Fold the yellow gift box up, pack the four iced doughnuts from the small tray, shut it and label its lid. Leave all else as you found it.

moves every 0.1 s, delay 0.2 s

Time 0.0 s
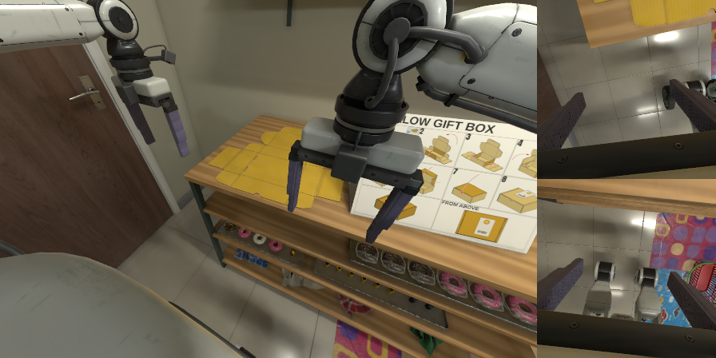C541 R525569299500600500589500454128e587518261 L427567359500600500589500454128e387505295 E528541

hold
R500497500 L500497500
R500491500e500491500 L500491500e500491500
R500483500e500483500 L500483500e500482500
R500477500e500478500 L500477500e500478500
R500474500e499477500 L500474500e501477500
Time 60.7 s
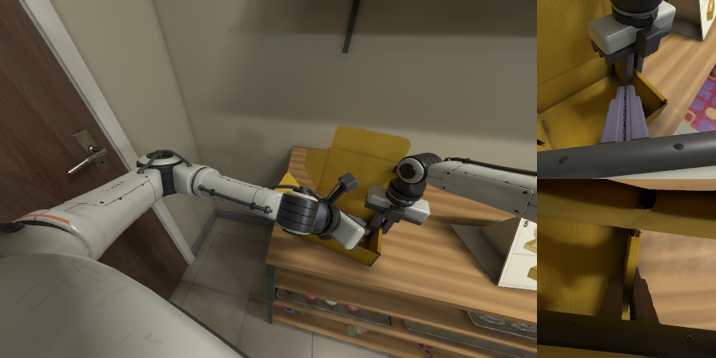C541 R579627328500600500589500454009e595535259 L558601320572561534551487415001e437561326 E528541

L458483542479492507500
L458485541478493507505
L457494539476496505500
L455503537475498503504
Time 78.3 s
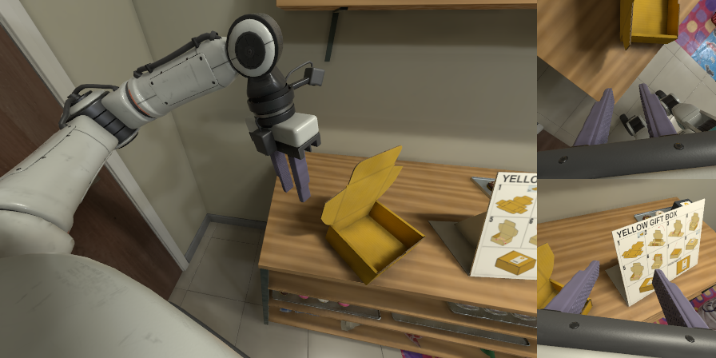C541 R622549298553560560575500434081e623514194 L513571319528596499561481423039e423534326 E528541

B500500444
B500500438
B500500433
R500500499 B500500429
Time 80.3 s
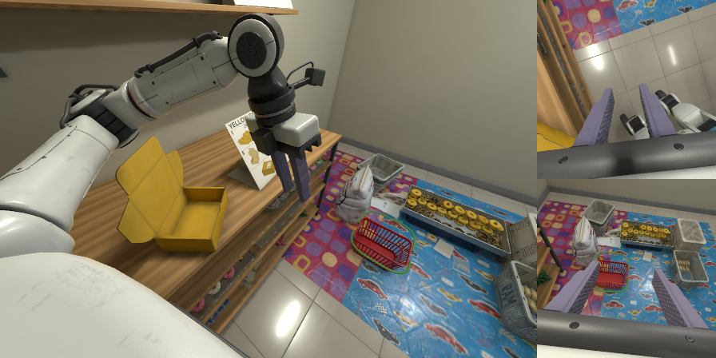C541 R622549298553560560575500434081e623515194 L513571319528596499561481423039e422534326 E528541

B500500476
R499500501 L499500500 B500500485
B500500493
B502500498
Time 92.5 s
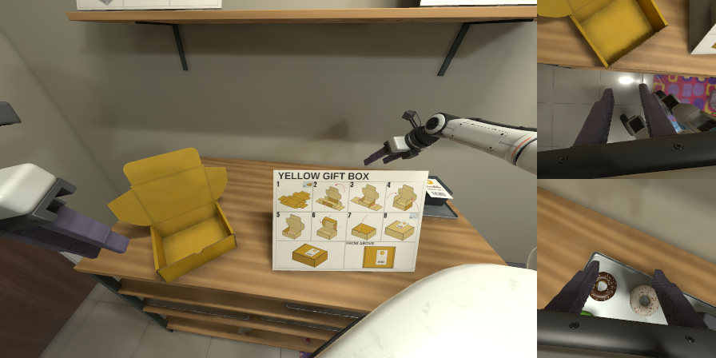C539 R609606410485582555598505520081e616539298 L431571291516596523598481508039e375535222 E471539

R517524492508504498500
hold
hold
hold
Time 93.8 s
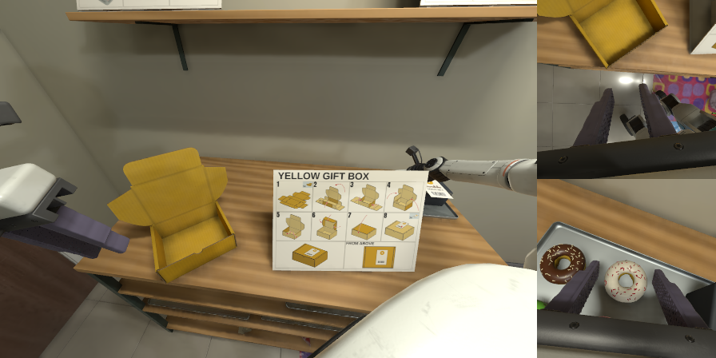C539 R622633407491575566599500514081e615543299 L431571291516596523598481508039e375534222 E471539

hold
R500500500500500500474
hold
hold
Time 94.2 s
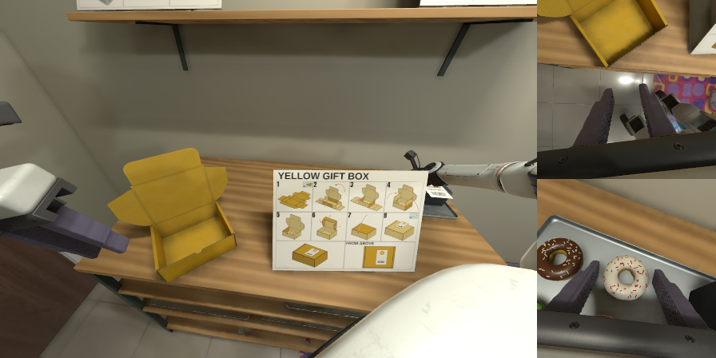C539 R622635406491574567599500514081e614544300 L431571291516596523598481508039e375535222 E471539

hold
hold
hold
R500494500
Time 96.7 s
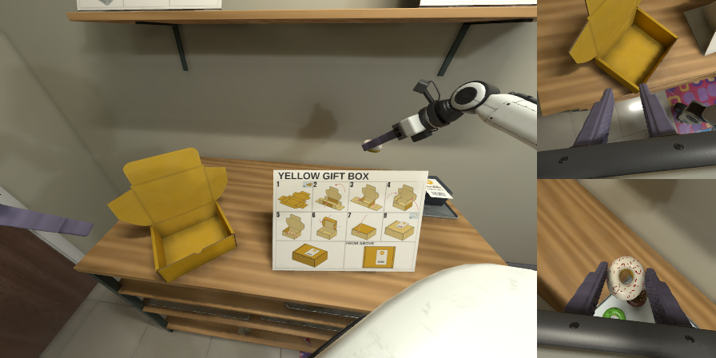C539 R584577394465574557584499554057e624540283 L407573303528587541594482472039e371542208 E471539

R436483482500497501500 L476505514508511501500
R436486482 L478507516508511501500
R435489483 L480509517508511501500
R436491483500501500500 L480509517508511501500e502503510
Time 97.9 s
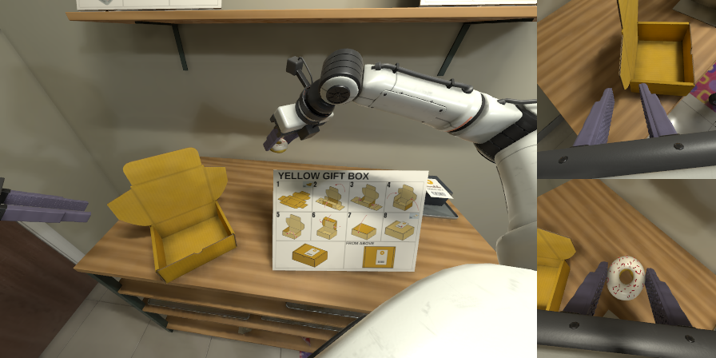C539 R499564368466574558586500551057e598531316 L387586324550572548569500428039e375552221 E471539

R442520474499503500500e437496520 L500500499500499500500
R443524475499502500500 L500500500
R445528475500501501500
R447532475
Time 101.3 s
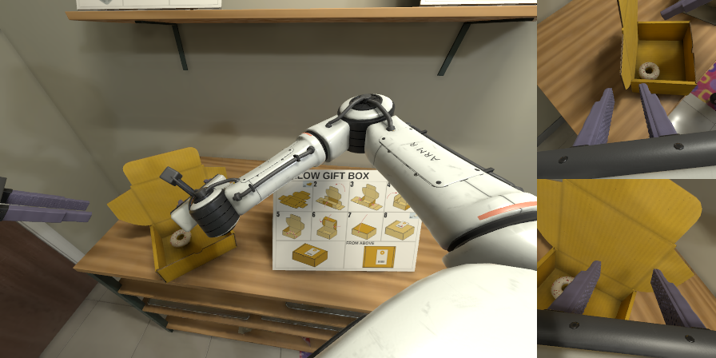C539 R447588347451550571567469568077e540532329 L386586324550572548569500428039e376553222 E471539

R551475535501494499500
R552478536496496499500e573491475
R554482536492499499500e562493471
R557485533487503500500e551496470
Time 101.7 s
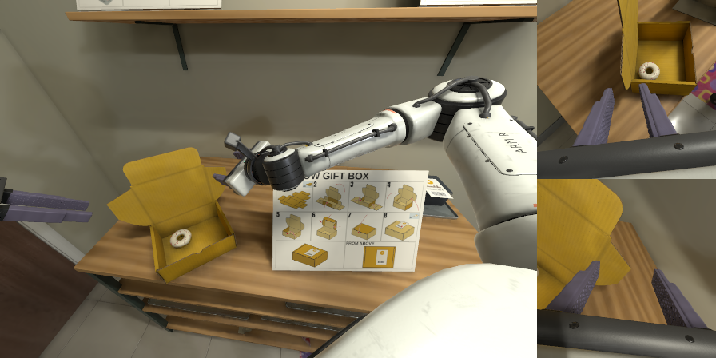C539 R466577360444546569558463572080e575525326 L386586324550572548569500428039e376553222 E471539

R559489530482507500500
R562493526479511500500
R565498522477515500500
R566502519478518499500
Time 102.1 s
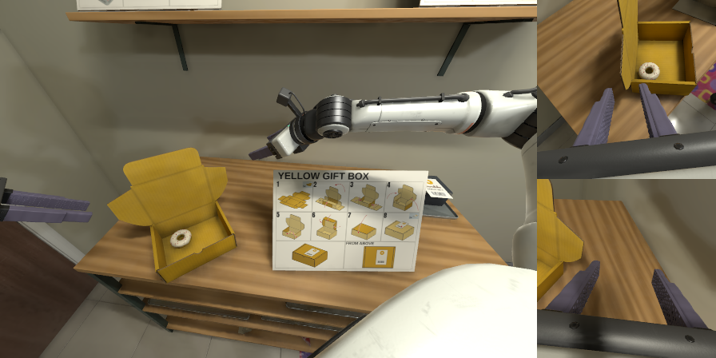C539 R495570377447560560563480575080e599523313 L386586324550572548569500428039e376553222 E471539

R567505518480520498500e511503490
R568509518483522498500e508502492
R568512519485524497500e505502495
R568518520487526496500e502501498
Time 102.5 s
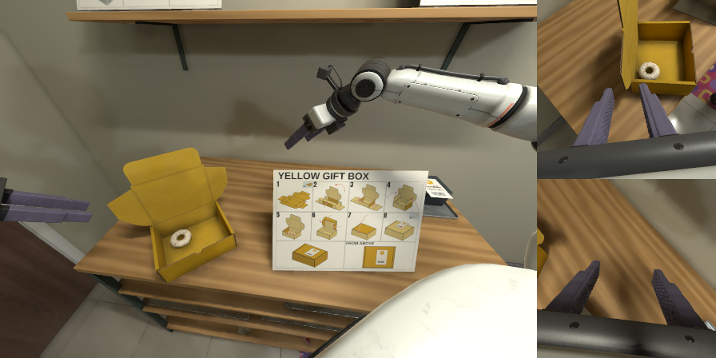C539 R521570384460576551579500561080e608526306 L386586324550572548569500428039e376553222 E471539

R566522520490527496500
R564527520492528496500
R562533519493529496500
R557537517494530497500
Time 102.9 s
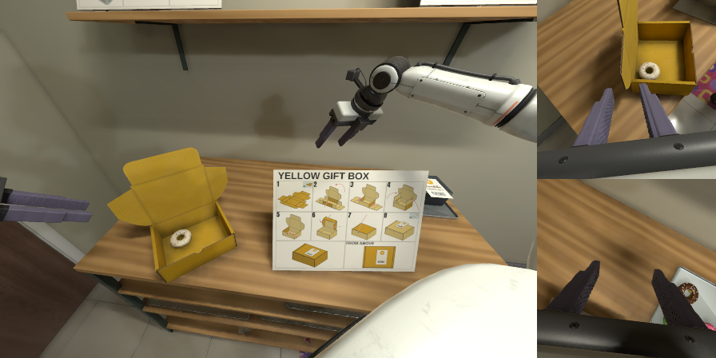C539 R550577393481587546596507527080e610528304 L386586324550572548569500428039e376553222 E471539

R551539515496530497500
R544541512498529497500e490507512
R538543510499527497500e488509513
R533543508500526498500
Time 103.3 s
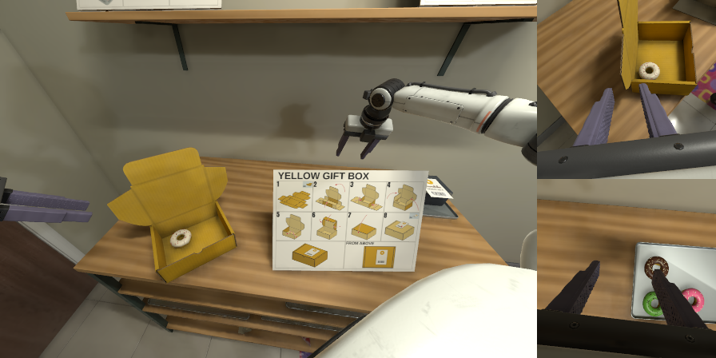C539 R578595402507592539597503476080e608529307 L386586324550572548569500428039e376553222 E471539

R529542507500525498500
R527542506500525499500
R523540504501523499500
R513524502501513499500
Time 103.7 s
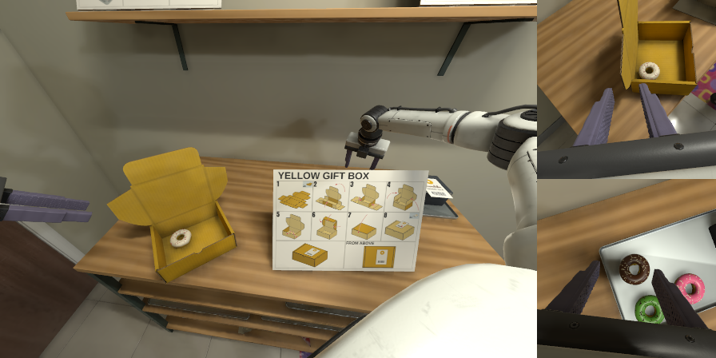C539 R593614405524592532580500440080e601533314 L386586324550572548569500428039e376553222 E471539

R504507501
hold
R499499500500500500500
hold
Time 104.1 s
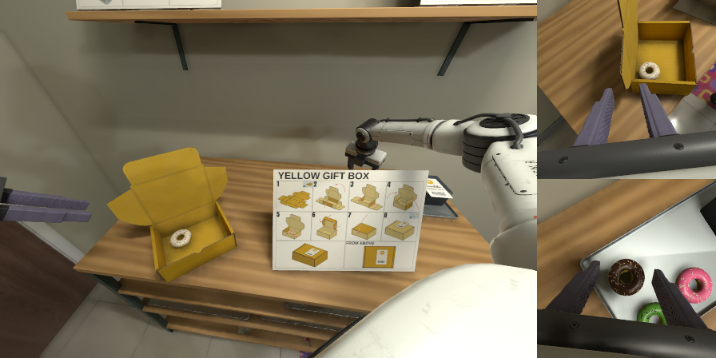C539 R598623406530591528568500427080e595537318 L386586324550572548569500428039e376552222 E471539

R500502500
R501515499
R502527498
R502530499
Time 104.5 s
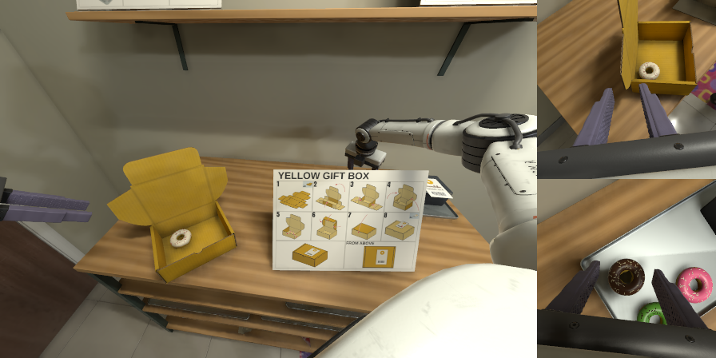C539 R598624406530591528568500427080e595537318 L386586324550572548569500428039e376553222 E471539

R501525499
R500514499
R500504500
hold
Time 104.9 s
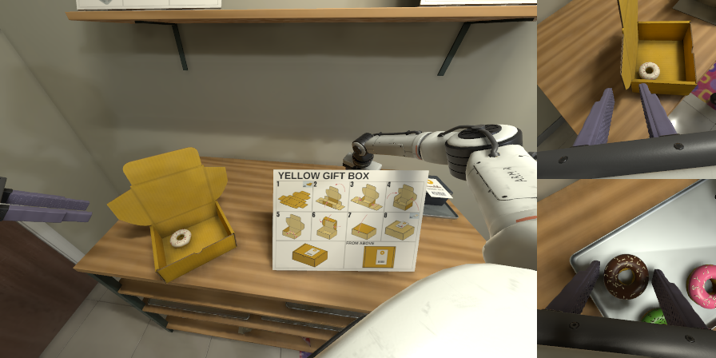C539 R599636405530591528568500427080e592542320 L386586324550572548569500428039e376553222 E471539

R500500500500500500476
hold
hold
hold
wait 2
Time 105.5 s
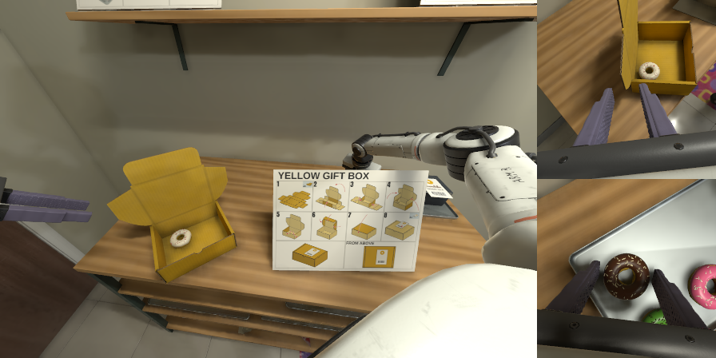C539 R599636405530591528568500427080e592542320 L386586324550572548569500428039e376553222 E471539

R500498500
R500489500
R500478500
R500470500500500500495
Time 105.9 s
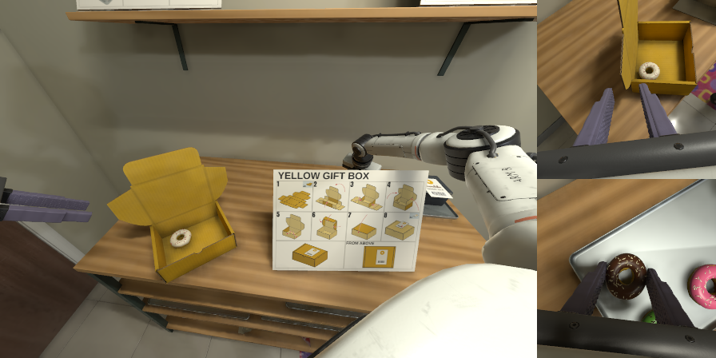C539 R599635405530591528568500427059e592542320 L386586324550572548569500428039e376553222 E471539

R500468500
R500480500
R500494500
hold
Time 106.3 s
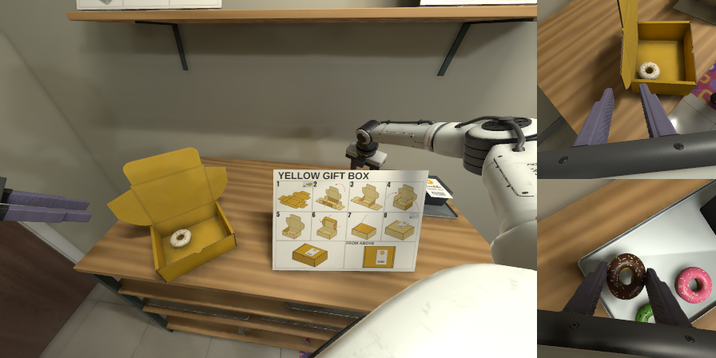C539 R598623405530591528568500427057e596538318 L386586324550572548569500428039e376553222 E471539

R500500501500500500496
R500500500500500500509
R500500500500500500490
hold
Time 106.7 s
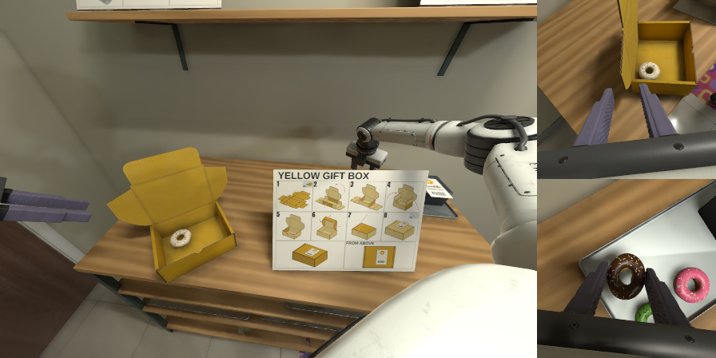C539 R599622405530591528568500427056e596537317 L386586324550572548569500428039e376553222 E471539

hold
hold
R500500500500500500509
hold
hold
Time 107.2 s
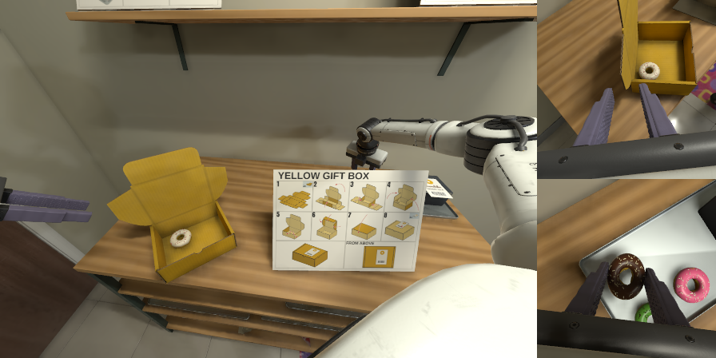C539 R599622405530591528568500427053e596537317 L386586324550572548569500428039e376553222 E471539

hold
hold
hold
hold
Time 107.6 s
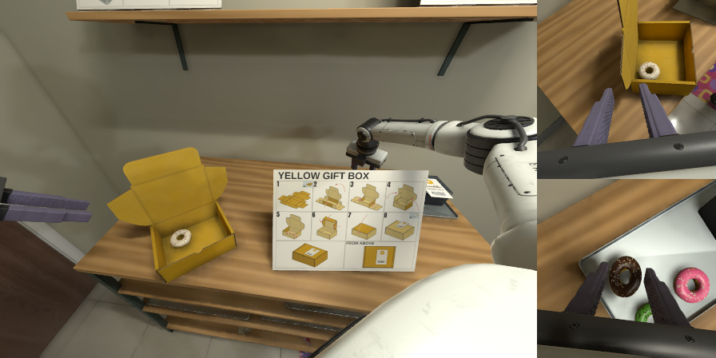C539 R599622405530591528568500427055e596537317 L386586324550572548569500428039e376553222 E471539

hold
hold
R501503501500500500526
R502507503
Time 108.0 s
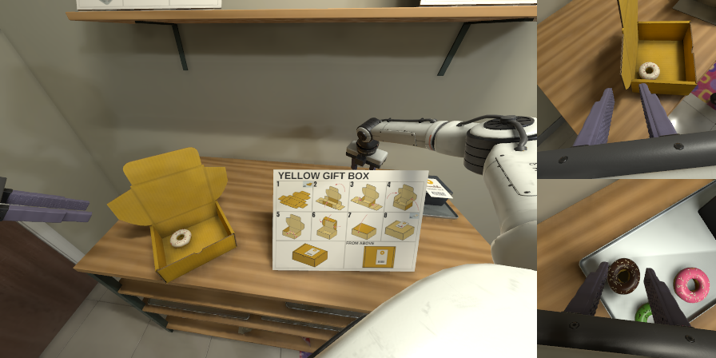C539 R599622405530591528568500427055e596537317 L386586324550572548569500428039e376553222 E471539

R501510502500500501500
R500511501
R499513500
R499517500
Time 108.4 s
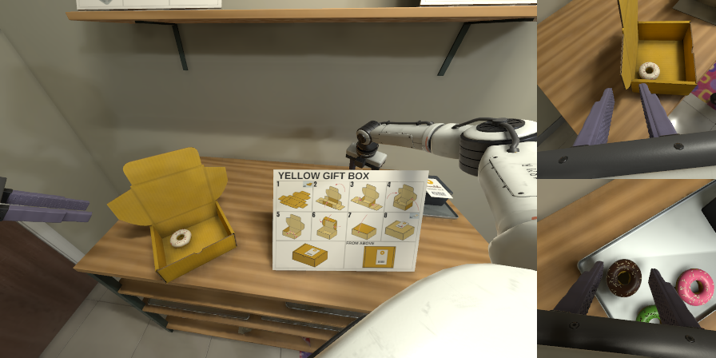C539 R599625406529591528568500427079e595539318 L386586324550572548569500428039e376553222 E471539

R500521500
R501523500
R500514500
R500504500
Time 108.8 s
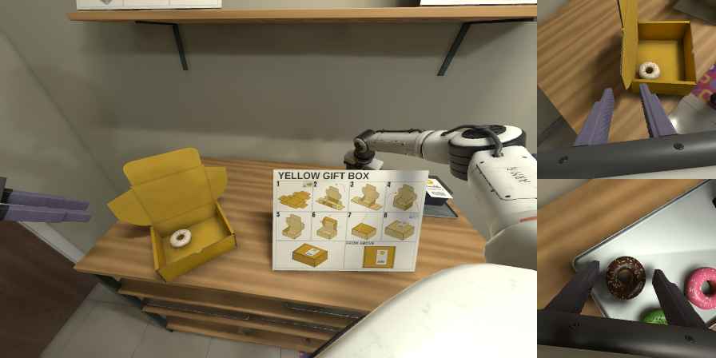C539 R599634406529592528568500427081e593542319 L386586324550572548569500428039e376553222 E471539

hold
R501500500500500500474
R500500500
hold
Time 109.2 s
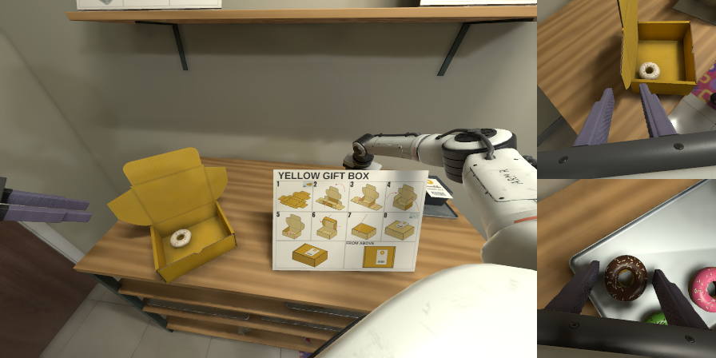C539 R599636406529591528568500427081e592544320 L386586324550572548569500428039e376553222 E471539

hold
hold
hold
R500498500
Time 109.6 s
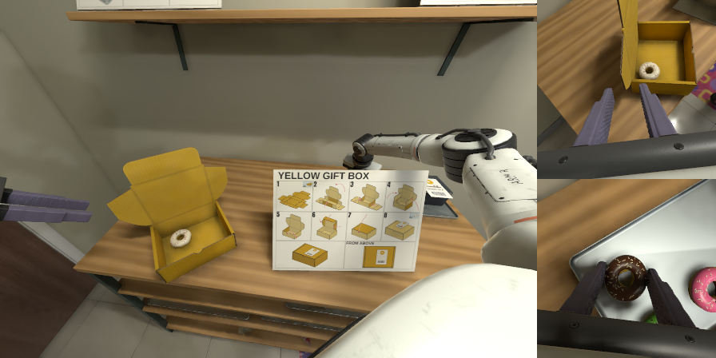C539 R599636406529591528568500427062e592544320 L386586324550572548569500428039e376553222 E471539

R500489500
R500479500
R500470500
R500468500e507485496 Le500500500
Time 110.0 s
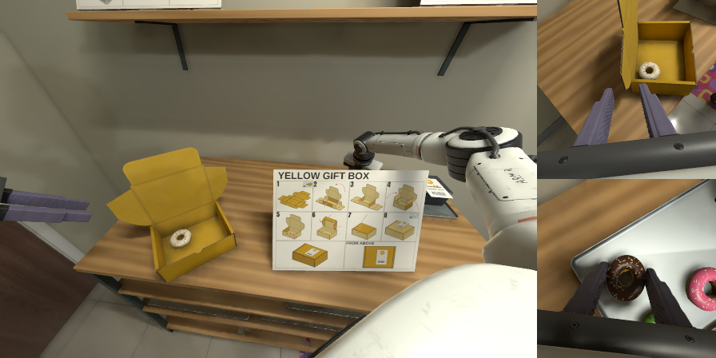C539 R599633406529591528568500427057e592543319 L386586324550572548569500428039e376553222 E471539

R500480500
R499494500
hold
hold
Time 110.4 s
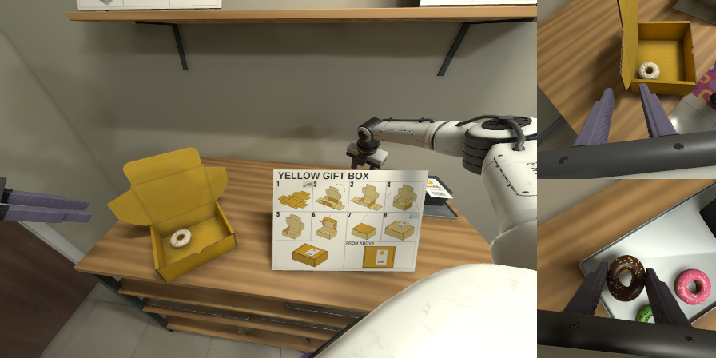C539 R599622406529591528569500427056e596538318 L386586324550572548569500428039e376553222 E471539

R484477494500491500500
R467455487500483500500
R457451483500482500500
R451458482500483500500
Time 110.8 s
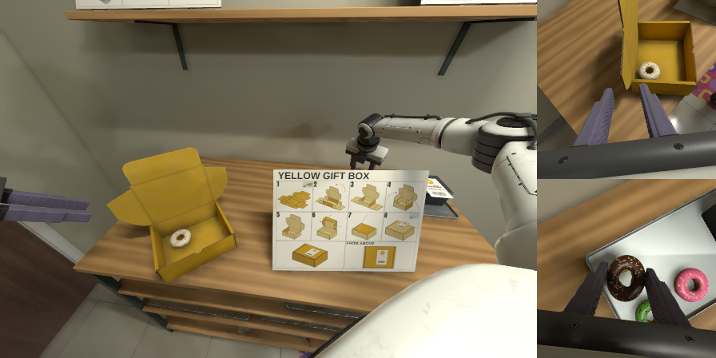C539 R596619405528592529572500431056e598536316 L386586324550572548569500428039e376552221 E471539

R446465483500484500500
R444470482499486500500e496489502
R441473481499488500500e489486507
R439476481500488500500e485486510
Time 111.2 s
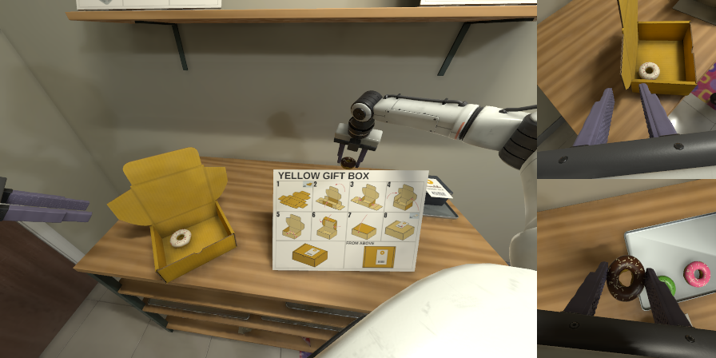C539 R572598397518591537589500455056e604532311 L386586324550572548569500428039e376553222 E471539

R439480482500488500500e481487512
R438481482499489500500e476485514
R438484482499489500500e472486515
R437486482500488500500e469487515
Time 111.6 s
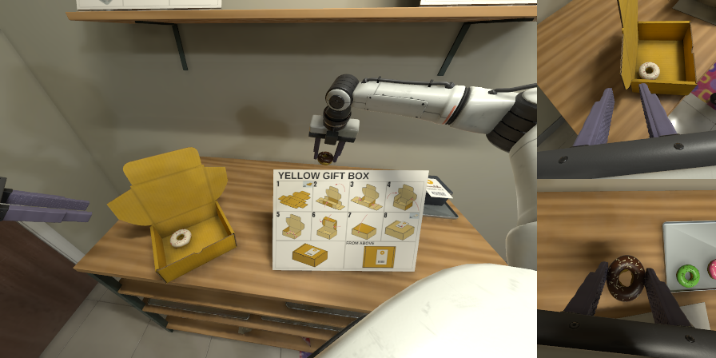C539 R545588388512591539596500472056e598526315 L386586324550572548569500428039e376552222 E471539

R437490481500487500500e467488514
R436493481499487501500e465489513
R436498479499487501500e462491512
R437501477500488500500e461493510
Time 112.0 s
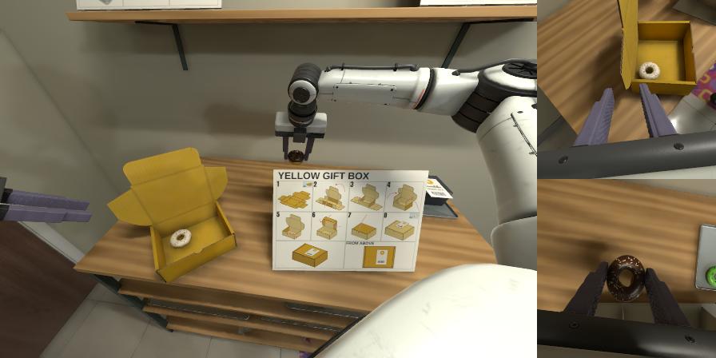C539 R521582381506591541599499487056e584520321 L386586324550572548569500428039e376552222 E471539

R439505476500488500500e460497509
R439509475500488501500e459498507
R440513473500488501500e458500505
R442517473500488500500e457504503
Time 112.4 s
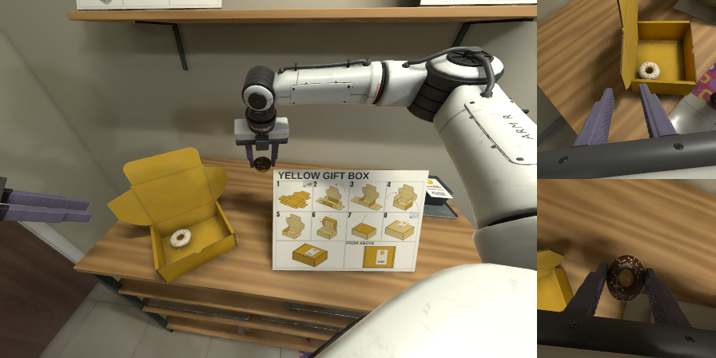C539 R489583369498591540600499509056e566517326 L386586324550572548569500428039e376553222 E471539

R443522474500488501500e457510502
R445526475500487501500e459513500
R451532478500487501500e461515498
R457537482500487501500
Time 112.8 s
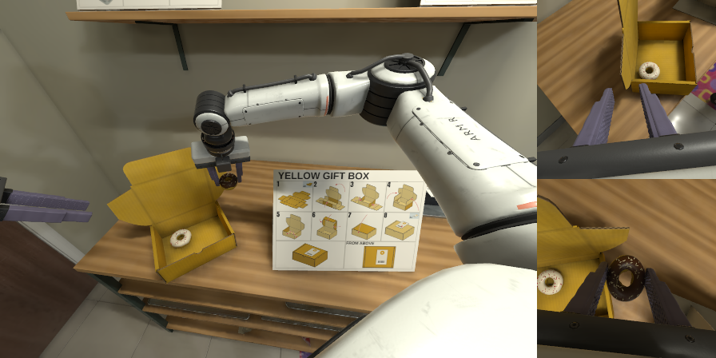C539 R463592357490591539596499527056e546518327 L386586324550572548569500428039e376553222 E471539

R465540488500487501500
R474542494500487501500
R483545497500491501500
R491547499500494501500e490526499
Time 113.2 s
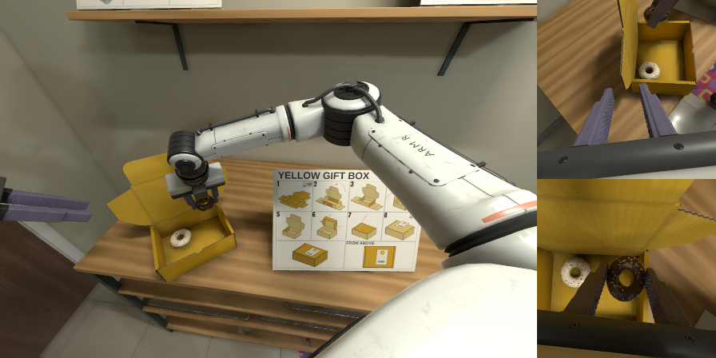C539 R445609350482592536589499545056e531527326 L386586324550572548569500428039e376552222 E471539

R497548501e492524499
R500546501501499500520
R501532501
R500515500
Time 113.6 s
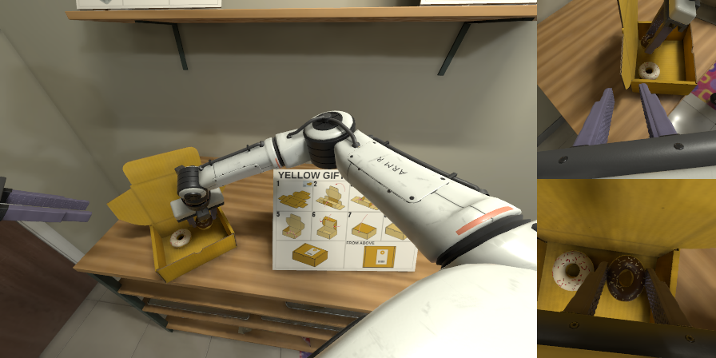C539 R441629350479592535585500552056e526538326 L386585324550572548569500428039e376552222 E471539

R500504500
R501501500
hold
hold
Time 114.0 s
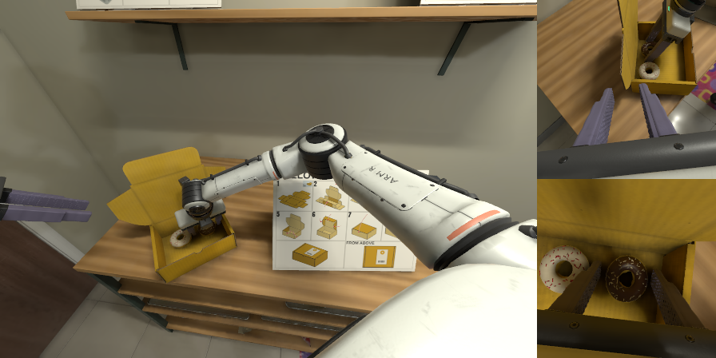C539 R441636350479591535585499552076e524544325 L386585324550572548569500428039e376552222 E471539

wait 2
R500476500
R501453500e509472504 Le500499500
R504445501499501500500e513468504
R509447503498501500500e516469503
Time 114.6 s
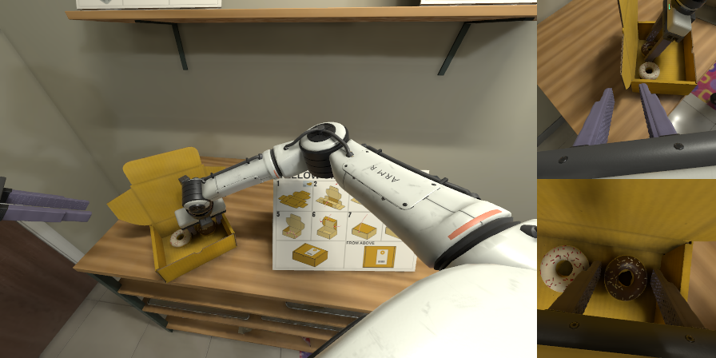C539 R442632349479591535585499552076e525542325 L386586324550572548569500428039e376552222 E471539

R522449508497502500500
R537452512497503500500
R547456516497502500500
R553464518497501500503e552483502
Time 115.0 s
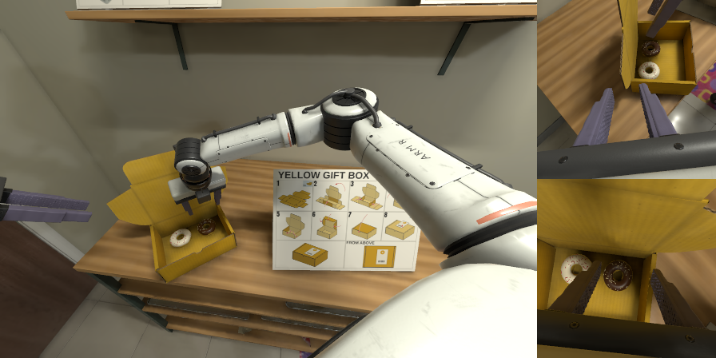C539 R447608351480592533586501551076e534528327 L387586324550572548569500428039e376552222 E471539

R556472520497501500500e554489499
R559478520497501499500e555494495
R561483520497500499500e553499492
R561487521e552505489
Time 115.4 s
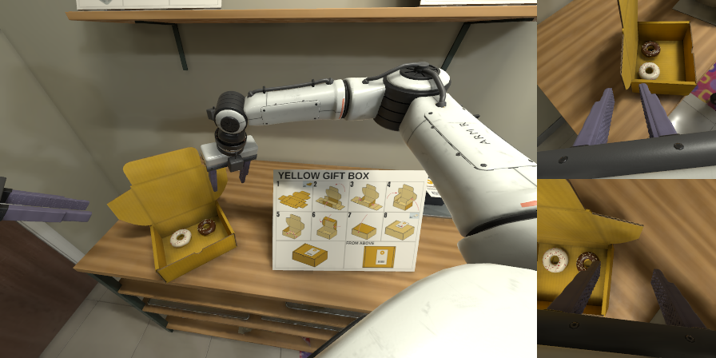C539 R466593358479593531587503549078e557521328 L386586324550572548569500428039e376552222 E471539

R562492521498499500500e550508486
R563498520498499500500e547510483
R564503518498499500500e545512480
R563507516499498500500e540513479
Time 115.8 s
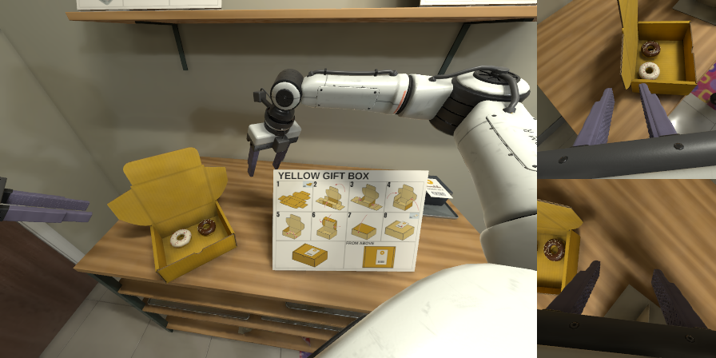C539 R497586368479594527587506549079e581523323 L386586324550572548569500428039e376553222 E471539

R563511515499498500500
R564514513499498500503
R564514509499497500500
R564512507
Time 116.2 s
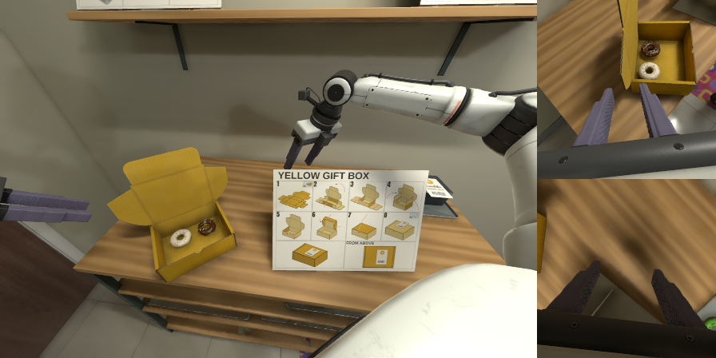C539 R525588376477594524585508551079e600529314 L386586324550572548569500428039e376552222 E471539

R565511506500499499500
R566509506500499499503
R566508505500499499500
R566507505
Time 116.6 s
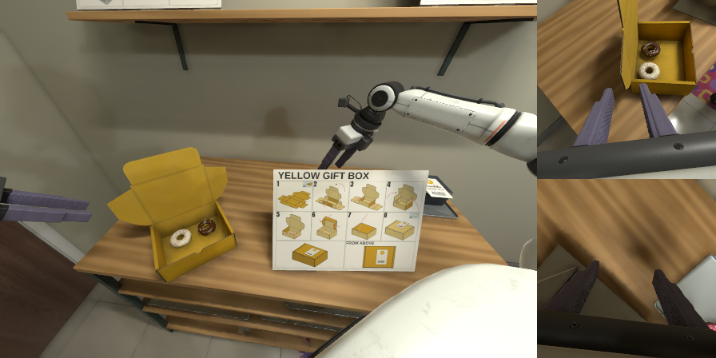C539 R554594379476594522584508554082e613536302 L386586324550572548569500428039e376552222 E471539

R566508505500501498500
R565511505501501497500
R562518504501502497500
R559525503501503497500
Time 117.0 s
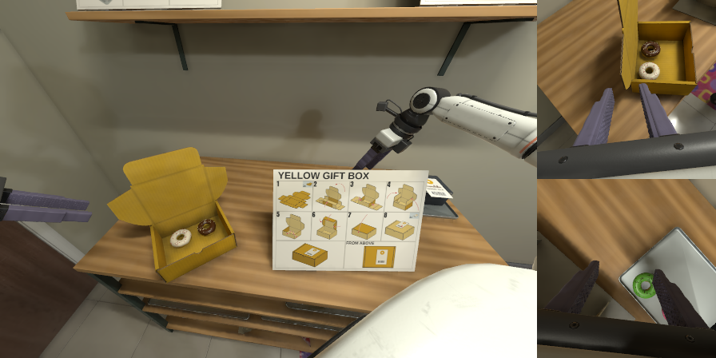C539 R584597381477595522583508554082e619539294 L386586324550572548569500428039e376552222 E471539

R550532502502504497500
R540537501502504497500
R530541500502504497500
R522539500501504497500
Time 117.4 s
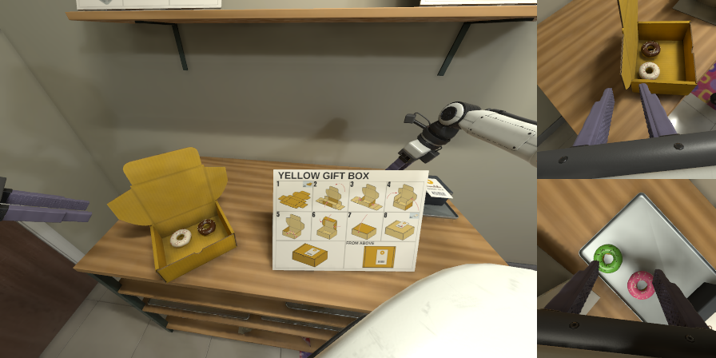C539 R607606383480595524585505552082e620540291 L386586324550572548569500428039e376552222 E471539

R513524500
R504508500501501499500
hold
hold
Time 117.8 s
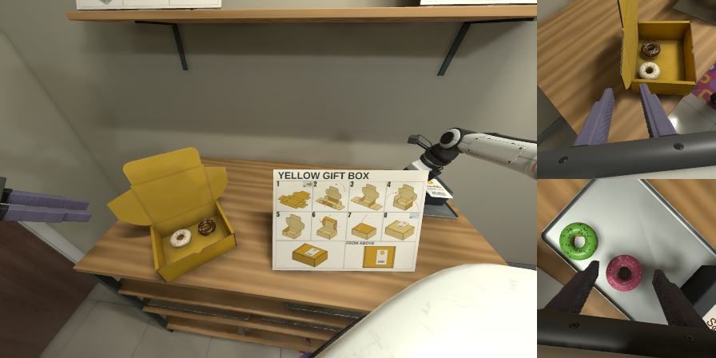C539 R620623383485595527588501547082e620541292 L386586324550572548569500428039e376552222 E471539

hold
hold
R498514500
R497528500
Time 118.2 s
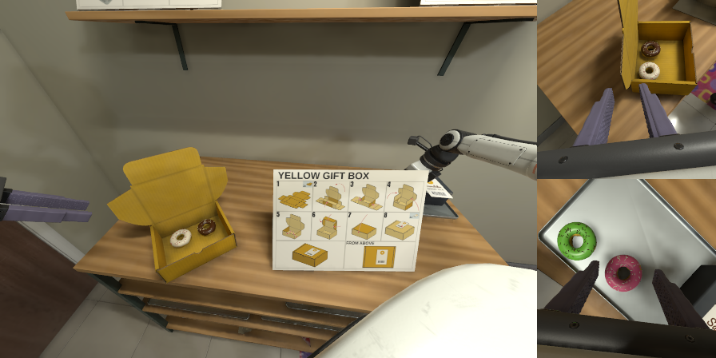C539 R620623383486595527588500547082e620541292 L386586324550572548569500428039e376552222 E471539

R498530500
R500525500
R500514499
hold
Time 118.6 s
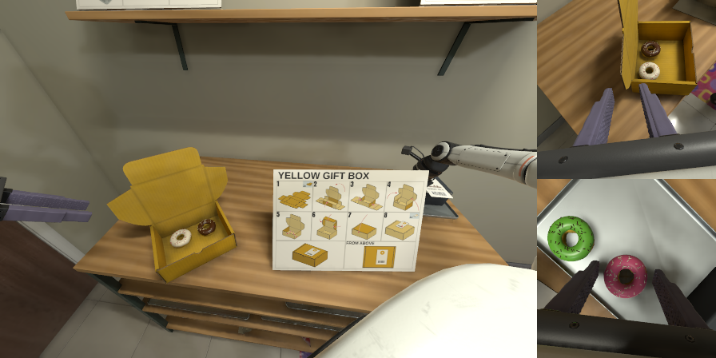C539 R619633383486595527588500547082e618541295 L386586324550572548569500428039e376552222 E471539

R500500500
R500500500500500500473
R500500500
hold
hold
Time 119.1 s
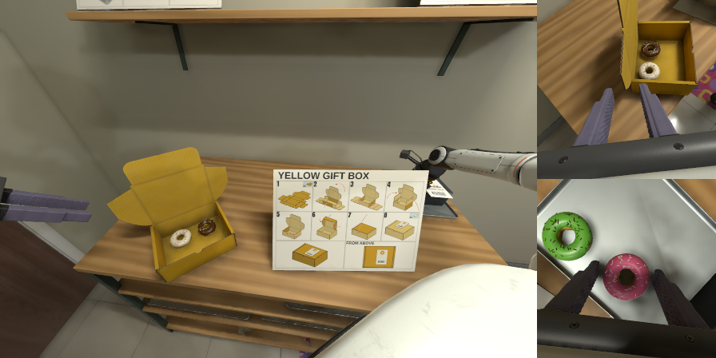C539 R619636383486595528588500547082e617542296 L386586324550572548569500428039e376552222 E471539

R500498500
R500489500
R500478500
R500470500
